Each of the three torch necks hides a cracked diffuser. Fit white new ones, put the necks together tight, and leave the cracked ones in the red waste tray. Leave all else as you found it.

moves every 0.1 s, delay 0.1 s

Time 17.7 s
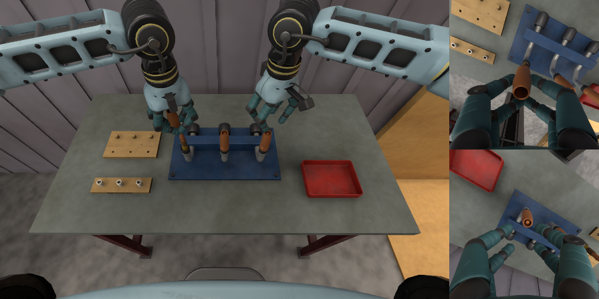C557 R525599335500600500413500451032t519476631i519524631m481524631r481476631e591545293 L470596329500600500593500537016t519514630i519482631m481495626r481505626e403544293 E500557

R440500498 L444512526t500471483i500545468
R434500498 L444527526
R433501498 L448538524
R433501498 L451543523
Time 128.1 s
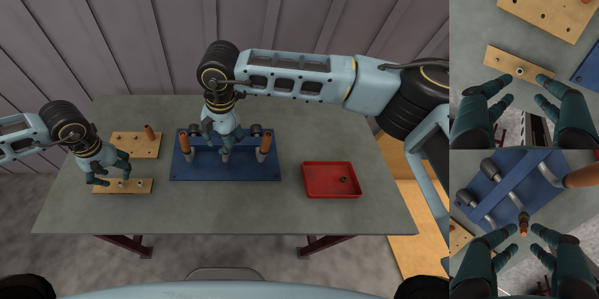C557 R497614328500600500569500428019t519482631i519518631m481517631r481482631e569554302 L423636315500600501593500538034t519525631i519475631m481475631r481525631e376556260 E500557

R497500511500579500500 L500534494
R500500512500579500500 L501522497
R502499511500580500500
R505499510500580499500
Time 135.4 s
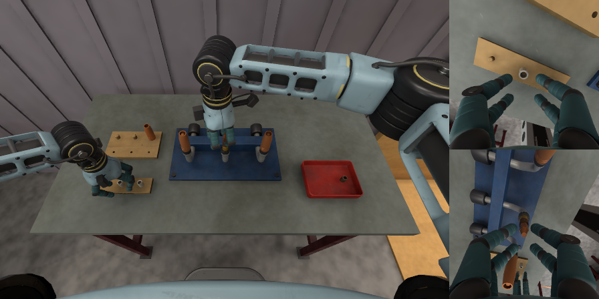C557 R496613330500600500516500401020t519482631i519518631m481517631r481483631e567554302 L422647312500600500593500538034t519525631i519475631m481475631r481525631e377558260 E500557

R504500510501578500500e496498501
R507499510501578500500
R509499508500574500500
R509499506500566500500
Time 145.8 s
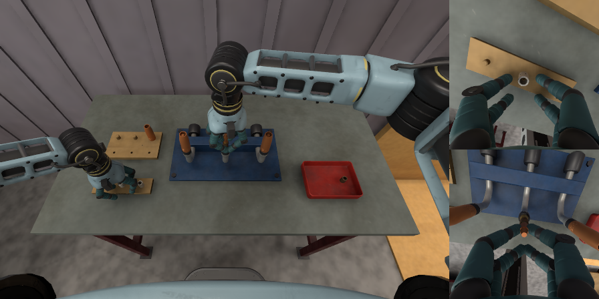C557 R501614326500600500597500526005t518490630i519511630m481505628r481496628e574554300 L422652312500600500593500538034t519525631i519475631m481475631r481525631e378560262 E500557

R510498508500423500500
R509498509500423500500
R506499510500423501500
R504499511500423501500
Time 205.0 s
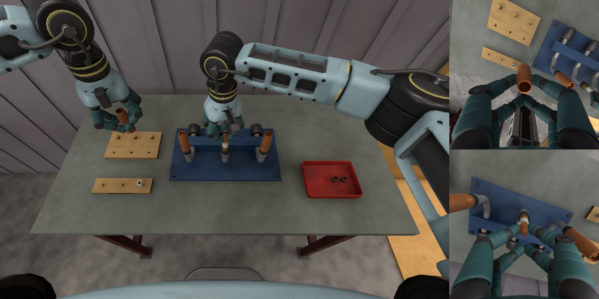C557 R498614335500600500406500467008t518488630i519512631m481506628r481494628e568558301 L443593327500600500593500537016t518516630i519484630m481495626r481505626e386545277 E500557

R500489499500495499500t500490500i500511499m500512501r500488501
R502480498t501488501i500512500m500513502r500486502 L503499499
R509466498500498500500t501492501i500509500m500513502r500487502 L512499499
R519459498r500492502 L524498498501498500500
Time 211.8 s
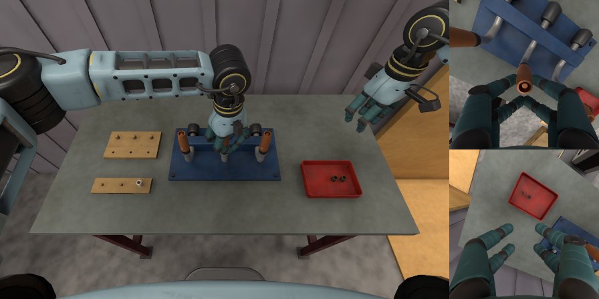C557 R583600334500600500413500451032t519476631i519524631m481523631r481477631e618552266 L501615326501600501587499549016t518516630i519484630m481495626r481505626e428551303 E500557

hold
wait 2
L498499499t500484493i499525487m500516490r500484490
Lt500499500i500499500m500501500r500501500
Lt500502500i500498500m500498500r500502500
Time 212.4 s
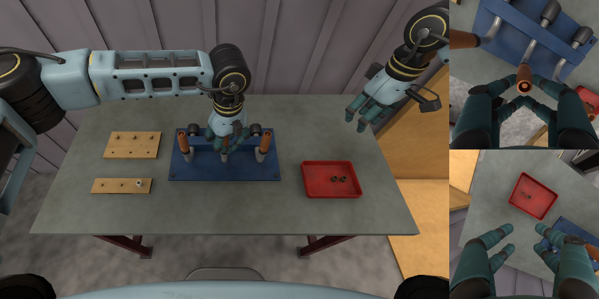C557 R583600334500600500413500451032t519476631i519524631m481523631r481477631e618551265 L501615326501600501588499547017t519517630i519484630m481495626r481505626e428551302 E500557

L499498499t500504500i500496500m500496500r500504500
L499490499t500508500i500492500m500488502r500511502
L501479499t500509500i500491500m500485503r500514503
L510468498500502500500t500505501i500494501m500485504r500514504
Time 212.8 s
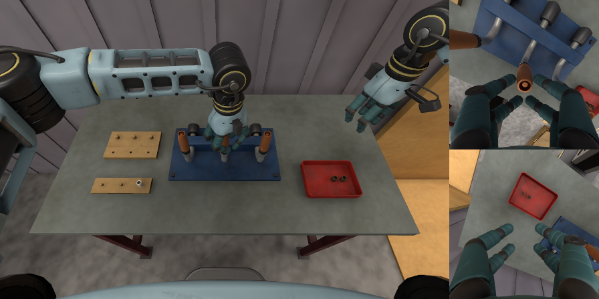C557 R583600334500600500413500451032t519476631i519524631m481523631r481477631e618551266 L501613326501600501588499547029t519523630i519478630m481488627r481512627e428550303 E500557

L522463498500503500500m500489503r500511503
L541471498500505500500
L556484498499506500500m500496501r500504501
L564497498499507500500
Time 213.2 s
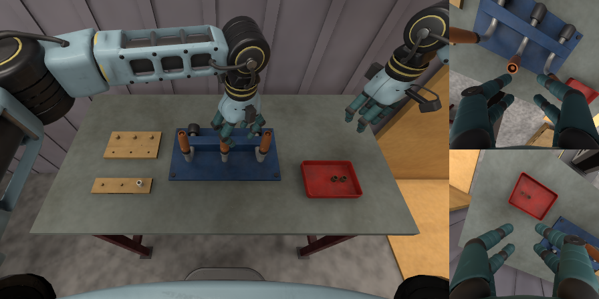C557 R583600334500600500413500451032t519476631i519524631m481523631r481477631e618552266 L509603326500600501590499544037t519526631i519474631m481475631r481524631e434546303 E500557

L562507498499507500500r500502500
L545521498500505500500
L525532498
L509537498
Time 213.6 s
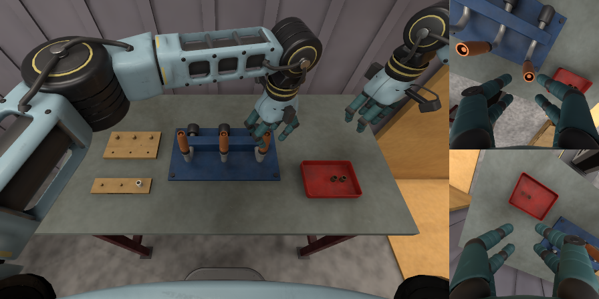C557 R583600334500600500413500451032t519476631i519524631m481523631r481477631e617551266 L527606326499600499592501538036t519526631i519474631m481474631r481526631e453547302 E500557

L501535499
L498524499
hold
hold
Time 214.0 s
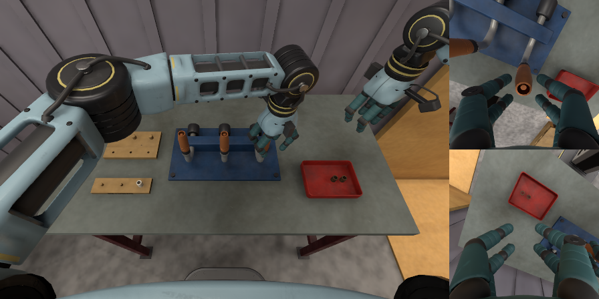C557 R583600334500600500413500451032t519476631i519524631m481523631r481477631e618551266 L529616326500600499593501538036t519526631i519474631m481474631r481527631e457553301 E500557

hold
hold
hold
L499501499t500495500i500505500m500505500r500495500
hold
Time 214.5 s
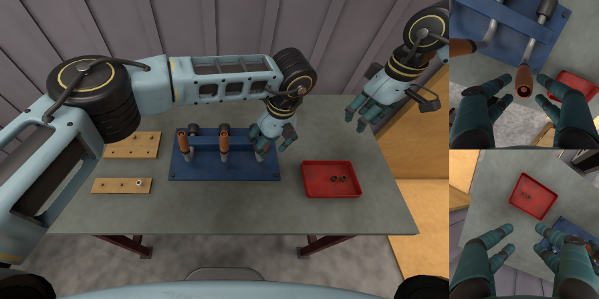C557 R583600334500600500413500451032t519476631i519524631m481523631r481477631e618551266 L528617326500600500593500538036t519526631i519474631m481474631r481527631e456553301 E500557

Lt500495500i500505500
L499500499t500495500i500505500m500505500r500496500
Lt500495500i500505500m500505500r500496500
Lt500495500i500505500r500496500
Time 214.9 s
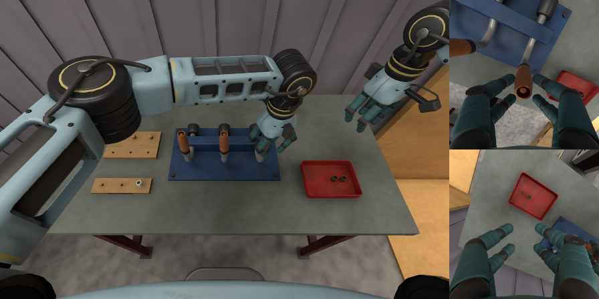C557 R583600334500600500413500451032t519476631i519524631m481523631r481477631e618551266 L528617326500600500593500538024t519520631i519480631m481480631r481521631e456553301 E500557

Lt500495500i500501500m500505500r500496500
Lt500499500m500505500r500496500
Lt500500499r500496500
Lm500505500r500496500
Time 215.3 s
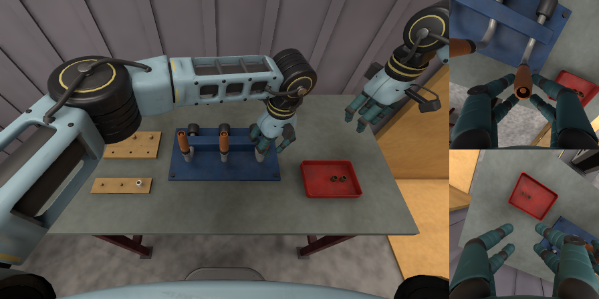C557 R583600334500600500413500451032t519476631i519524631m481523631r481477631e618552266 L529617326500600500593500538021t519517632i519480632m481485631r481517631e456553301 E500557

Lm500505500r500496500
Lr500496500
L499499499t500501500m500502500r500496500
Lt500489496i500519493m500516492r500484493
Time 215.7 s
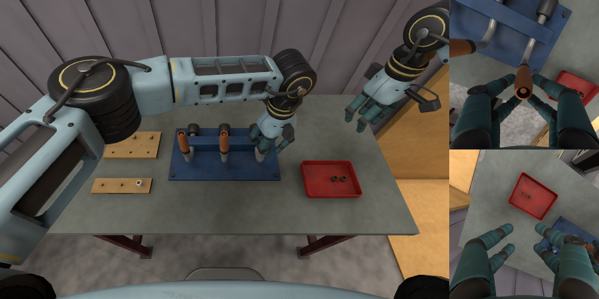C557 R583600334500600500413500451032t519476631i519524631m481523631r481477631e618551266 L528617326500600500593500538021t519518631i519480631m481490631r481512631e456553301 E500557

Lt500477489i500535480m500531479r500470480
L499498499t500469482i500545467m500539467r500462468
L499495499t500471483i500544468m500535470r500465471
L499490499t500471483m500535470
L499481499
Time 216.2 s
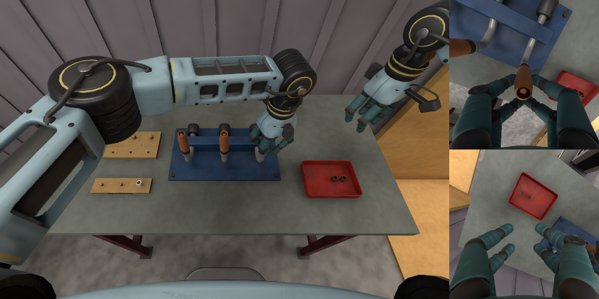C557 R583600334500600500413500451032t519476631i519524631m481523631r481477631e618551266 L528617326500600499593500538016t519515629i519483631m481496628r481506628e456553301 E500557

R497499498 L499469498
R490499497 L499452498
R480499497 L496442498
R464500499 L481445500
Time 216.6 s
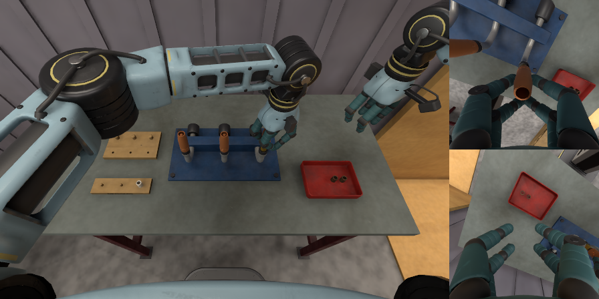C557 R583600334500600500413500451032t519476631i519524631m481523631r481477631e618551266 L529610326500600500593500538016t519515629i519483631m481496628r481506628e456550301 E500557

R450500500 L462456503
R439500500 L443472506
R433499499e476500532 L430486506
R431499499e472498534 L425494506
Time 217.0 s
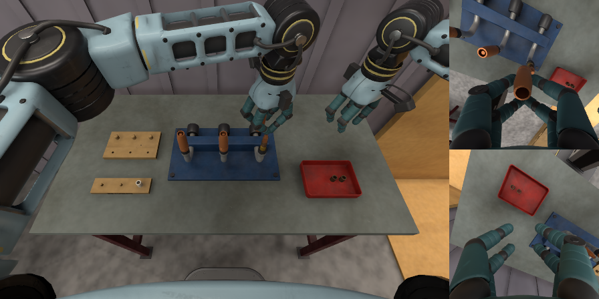C557 R569600334500600500413500451032t519476631i519524631m481523631r481477631e613552272 L520595327500600500593500538016t519515629i519483631m481496628r481506628e446543303 E500557

R432499498 L423498506
R433500498 L423499506
R433501498 L423500506
R435503498 L423500506
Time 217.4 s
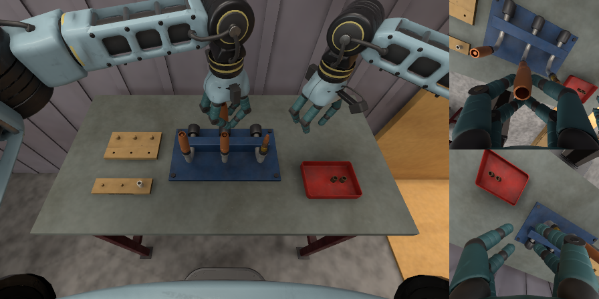C557 R549601334501600500413500451032t519476631i519524631m481523631r481477631e605552283 L498594330501600500593499538016t519515629i519483631m481496628r481506628e426543302 E500557

R440506498 L422501506
R452510498 L423504508
R465513498 L425509510
R480510498 L434522515
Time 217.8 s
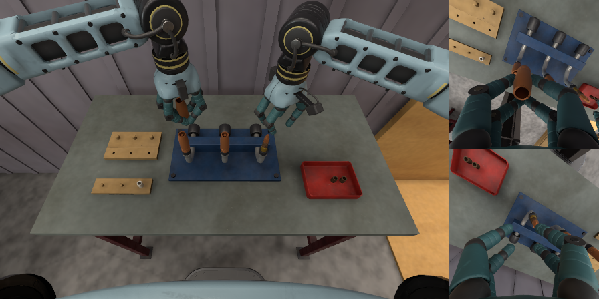C557 R530603334501600500413500451032t519476631i519524631m481523631r481477631e593553292 L474594333501600500593499538016t519515629i519483631m481496628r481506628e407544295 E500557

L443536520
L453547525
L459555528
L463558529
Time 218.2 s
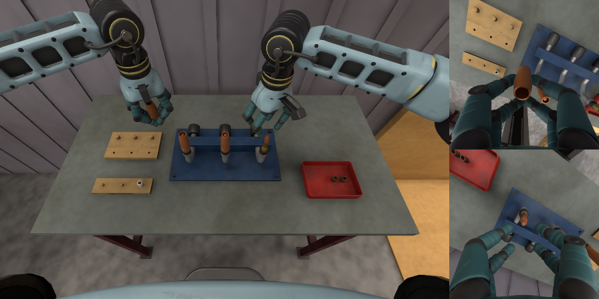C557 R525605334500600500413500451032t519476631i519524631m481523631r481477631e590555294 L455603339501600499593499538016t519515629i519483631m481496628r481506628e397549289 E500557

L464559529
L468559526t500472484i500544467
L472557522
L481550514
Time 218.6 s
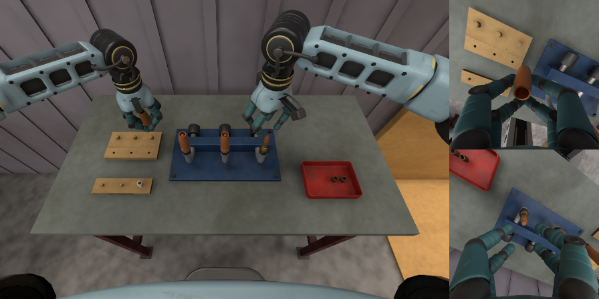C557 R525605334500600500413500451032t519476631i519524631m481523631r481477631e590555294 L443621349501600498593500538016t519515629i519483631m481496628r481506628e397556288 E500557

L489541507
L497527502
hold
hold
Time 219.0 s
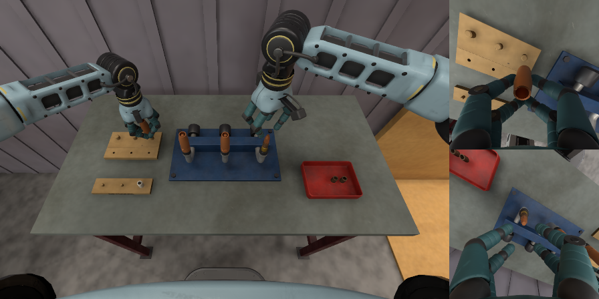C557 R525605334500600500413500451032t519476631i519524631m481523631r481477631e590555294 L439636353500600499593500538016t519515629i519483631m481496628r481506628e400561289 E500557

hold
R500500499
L500499499
R500501499t500504500i500495500m500495500r500504500 L500499500
R500508499 L498500504500500501500
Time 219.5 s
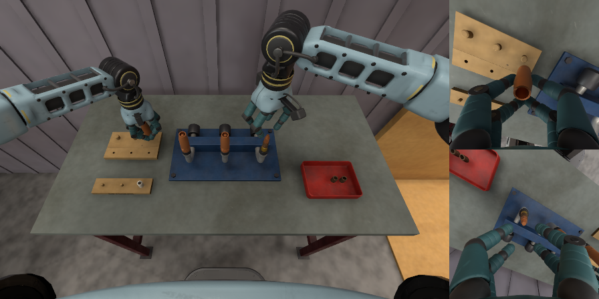C557 R525606334500600500413500451032t519476631i519524631m481523631r481477631e590555294 L439637353500600500593500538016t519515629i519483631m481496628r481506628e400562289 E500557

R500516499t500504500r500504500 L496502509500500502500
R500523499t500504500i500496500m500495500r500504500 L496508511500500503500
R500525499t500504500i500496500m500495500r500504500 L497513510
R500518499t500504500i500496500r500504500 L498518506
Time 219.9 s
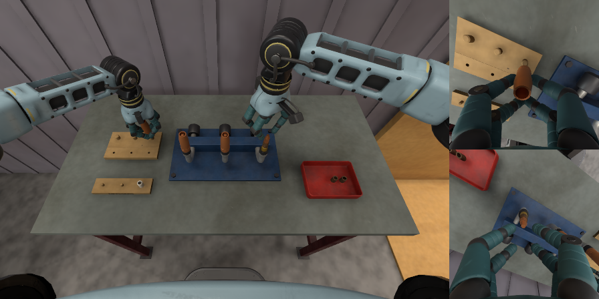C557 R525609335500600500413500451023t519481631i519519631m481518631r481481631e590556294 L438638355499600499593502538016t519515629i519483631m481496628r481506628e402563291 E500557

Rt500504500i500496500m500495500r500504500 L499520502
R500503498t500504500i500496500m500495500r500504500 L500518500
R500500498500499500500t500504500i500496500r500504500 L500514499
R500500498500498500500t500502500i500496500m500497500r500504500 L500509498
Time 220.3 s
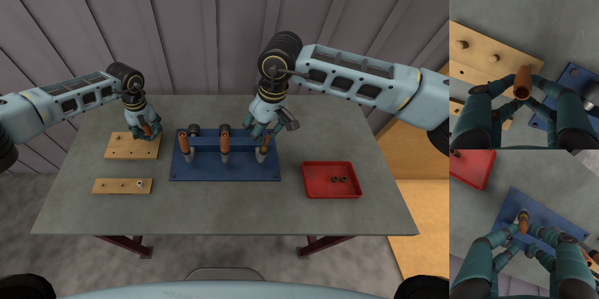C557 R524614334500600500413500451013t519486631i519515631m481513631r481485631e590558293 L437644357498600499593503538016t519515629i519483631m481496628r481506628e405565292 E500557

R500500498500494500500t500499500i500496500m500498500r500504500
R498500497500482500500t500508497i500488495m500487495r500512495
R496499495500467500500t500521489i500472483m500471482r500527483 L500499499
R495499493500449500500t500530481i500460468m500462468r500537469
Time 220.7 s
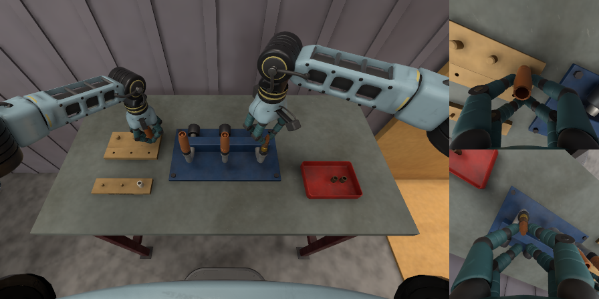C557 R524614334500600500416500445009t519487631i519511631m481508630r481491630e589558294 L437647357497600499593503538016t519515629i519483631m481496628r481506628e406566292 E500557

R495499490500434500500i500461469m500466471r500534472
R496499488500425500500i500461469m500466471
R498498486500421500500t500528483i500460468m500465470r500534472e502493500
R501498486500420500500i500460467 Le503497504
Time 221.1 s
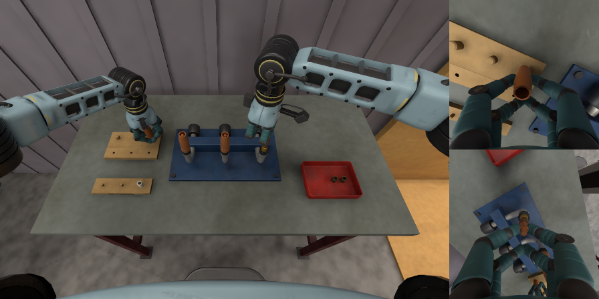C557 R523614332500600500464500407005t519489629i519510630m481504628r481495628e589558294 L437647357497600499593503538016t519515629i519483631m481496628r481506628e406566292 E500557

R503498487500419501500
R506498488500419501500
R509498490500419500500 Lt500473485i500544466
R511499492500419500500
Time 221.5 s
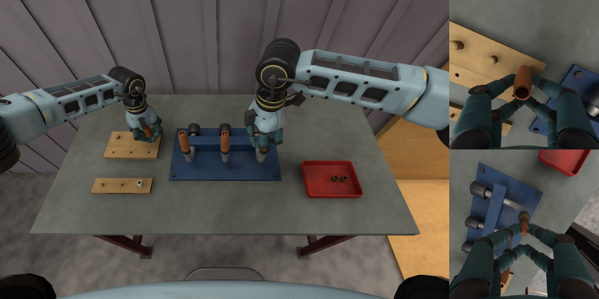C557 R523614328500600500549500413005t519490629i519510630m481504628r481495628e591556293 L437646357498600499593503538016t519515629i519483631m481496628r481506628e406565293 E500557

R512499494500419500500
R513499497500419500500
R513498500500419500500
R512498503500419500500
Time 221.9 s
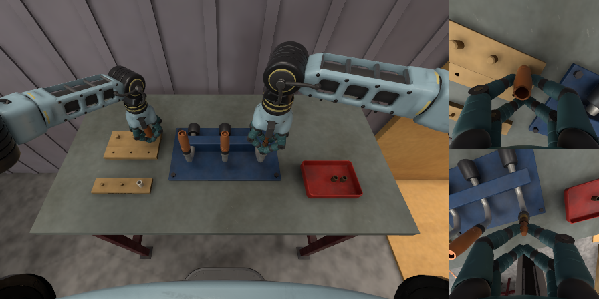C557 R526614326500600500598500482005t519490629i519510630m481504628r481495628e594555292 L437646357497600499593503538016t519515629i519483631m481496628r481506628e406565293 E500557

R511498506500419501500
R510498508500419501500e505495497
R508498510500419501500e502495499
R505499512501419501500e499494501
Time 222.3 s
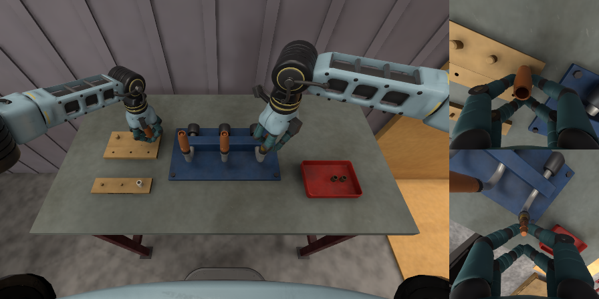C557 R530614327500600499576500565005t519489629i519510630m481504628r481495628e596555290 L437646357497600499593503538016t519515629i519483631m481496628r481506628e405565293 E500557

R502499512501419501500e496496503
R499498513500419500500e494498504
R496498512500419500500e491499506
R494498511500423500500
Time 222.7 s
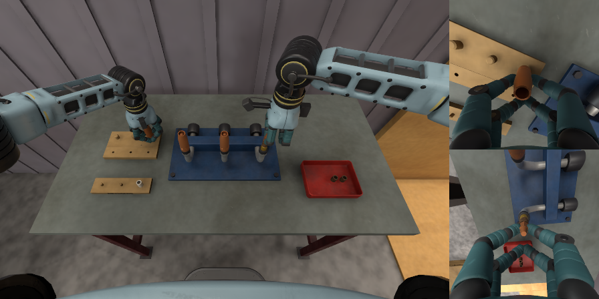C557 R532613330500600500499500600005t519489630i519510630m481504628r481495628e596553290 L437646357497600499593503538016t519515629i519483631m481496628r481506628e405565293 E500557

R493498509500432501500
R494498505500452501500
hold
R497498500501489500500
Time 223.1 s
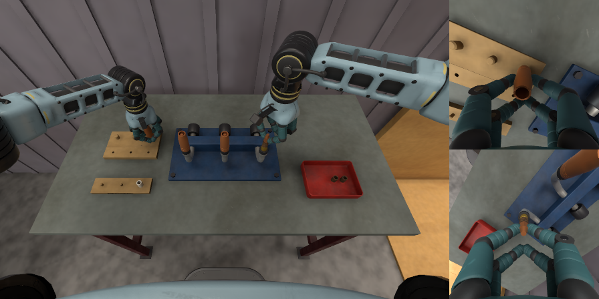C557 R530613334500600499430500571005t519489630i519510630m481504628r481495628e594553291 L437646357497600499593503538016t519515629i519483631m481496628r481506628e405565292 E500557

hold
hold
hold
R499499498500502500500t500522488i500467477m500472479r500528480 Lt500479490i500537477m500528479r500472480
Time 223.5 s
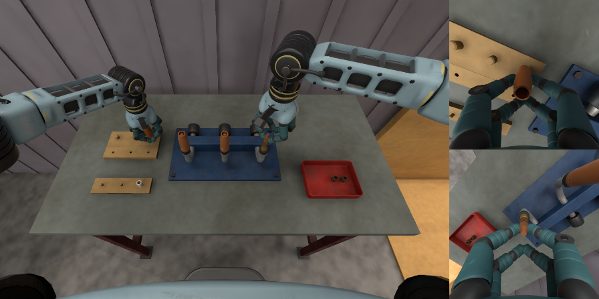C557 R530613334500600500423500564005t519489630i519510630m481504628r481495628e594553291 L437646357497600499593503538016t519515629i519483631m481496628r481506628e405565292 E500557

R499499498500505500500t500508497i500487494m500489494r500510495 Lt500492498i500514495m500511495r500490495
R501499496500517500500t500499500i500501500m500501500r500499500 Lt500501500i500499500m500499500r500501500
R502499494500531500500t500497500i500503500m500503500r500497500 Lt500503500i500497500m500497500r500503500
R504499492500550500500t500497500i500504500m500504500r500496500 Lt500505500i500495500m500495500r500504500
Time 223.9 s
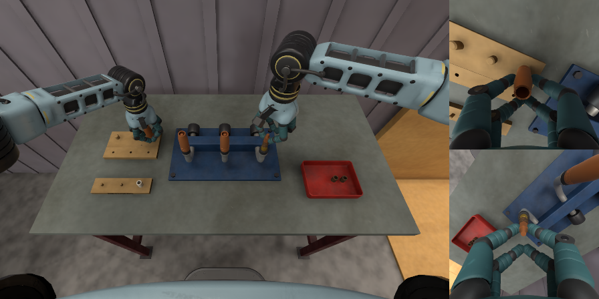C557 R530613334500600500429500570008t519487630i519512630m481506629r481493628e594553291 L437646357497600499593503538019t519517630i519481631m481495629r481508629e405565292 E500557

R504499489500564500500 L500498498t500510500i500492499m500484501r500513501
R503499488500573500500t500498500 L500490499t500510501i500494500m500484502r500514502
R502500487500576501500 L500479498t500504501i500497500m500486502r500513502
R500500487500578501500t500499500i500502500m500505501r500497501e503499498 L500463495m500492501
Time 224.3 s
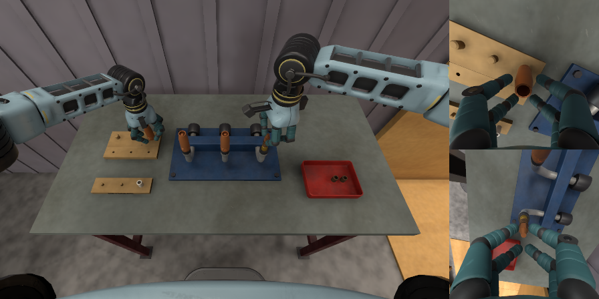C557 R531613331500600500488500599014t519484630i519515630m481509629r481490628e596553290 L437645357497600500593503538036t519527630i519475631m481481630r481519630e405564293 E500557

R497500487500578500500m500507502r500495502e502498499 L500453487
R494499488500579500500t500499501i500502501m500507502r500494502e500500500 L500460470t500499500
R492499489500578500500i500502501m500505502e495502503 L500474451r500502500
R490499491500578500500m500504501r500497501 L500488437499500499500
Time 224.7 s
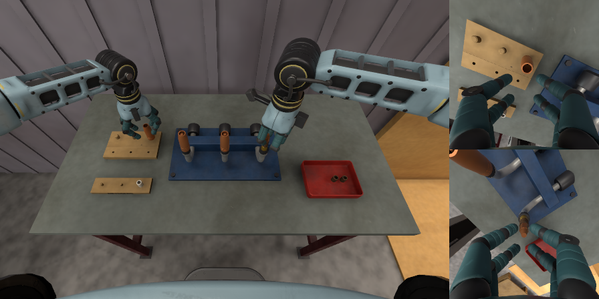C557 R530613327500600500567500575017t519483631i519517631m481515630r481485630e597553289 L437632352497600500593502538035t519525631i519475631m481476631r481524631e399559290 E500557

R489500493500578500500t500499500r500498501 L500496429499500498500
R488499496500579500500 L500499427
R488499499500579500500 L500501427499500498500
R489499502500579500500 L501508432
